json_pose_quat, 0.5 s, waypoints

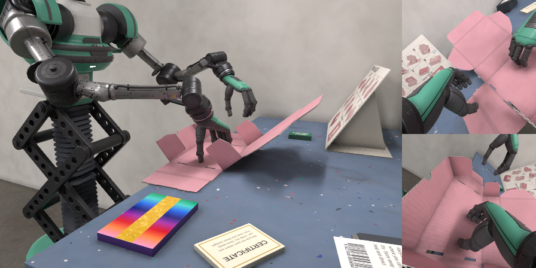R 577 -92 797, 1 0 -100, 20 98 1, 56, tips 18 9 124, 21 81 125, 4 80 125, -12 80 122, -27 82 109. L 594 139 883, 7 -11 -99, -95 28 -10, 48, tips 15 -15 124, 21 -78 125, 4 -78 125, -12 -79 122, -28 -81 109. Base. Camera 890 -914 1089, -37 89 -25, 92 38 1
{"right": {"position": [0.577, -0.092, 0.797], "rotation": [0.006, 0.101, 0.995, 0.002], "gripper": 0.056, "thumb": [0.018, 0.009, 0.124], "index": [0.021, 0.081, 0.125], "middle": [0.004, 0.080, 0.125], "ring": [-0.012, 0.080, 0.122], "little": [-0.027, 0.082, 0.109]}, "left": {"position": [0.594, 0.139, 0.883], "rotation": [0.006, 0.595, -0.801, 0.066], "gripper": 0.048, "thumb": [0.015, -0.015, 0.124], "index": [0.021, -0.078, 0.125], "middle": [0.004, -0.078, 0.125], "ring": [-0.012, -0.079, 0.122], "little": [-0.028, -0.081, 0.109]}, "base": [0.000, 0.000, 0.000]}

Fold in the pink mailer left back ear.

{"right": {"position": [0.575, -0.095, 0.781], "rotation": [0.003, 0.098, 0.995, 0.002], "gripper": 0.040, "thumb": [0.009, 0.023, 0.124], "index": [0.022, 0.076, 0.125], "middle": [0.004, 0.079, 0.125]}, "left": {"position": [0.603, 0.111, 0.897], "rotation": [-0.010, 0.376, -0.925, 0.057], "gripper": 0.035, "thumb": [0.015, -0.025, 0.124], "index": [0.021, -0.071, 0.125], "middle": [0.004, -0.072, 0.125], "ring": [-0.012, -0.072, 0.122], "little": [-0.028, -0.074, 0.109]}}
